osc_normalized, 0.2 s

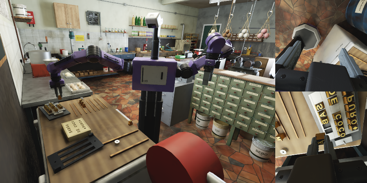R 238 -714 117, 0 1 -100, 64 -77 -1, 17. L 400 290 338, 1 0 -100, 87 -50 1, 94. Base. Camera 1220 -46 562, -93 -6 -36, -8 100 3

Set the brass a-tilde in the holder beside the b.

[0.040, -0.028, -0.080, 0.001, -0.002, 0.111, 1.00, 0.000, 0.000, 0.000, 0.000, 0.000, 0.000, -1.00, 0.000, 0.000, 0.000]
